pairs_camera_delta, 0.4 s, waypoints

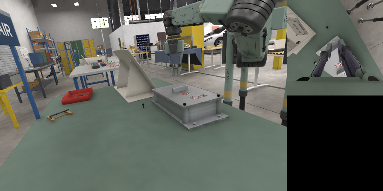R 163 -119 798, 13 95 30, 93 -1 -37, 19. Base. Camera 1139, -12 -94 -30

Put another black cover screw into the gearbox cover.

position x=-7 y=+43 z=+60 rotation rx=-2.1 ry=-18.8 rz=-5.7 | base forward=+0 left=+0 turn_left=+0.0
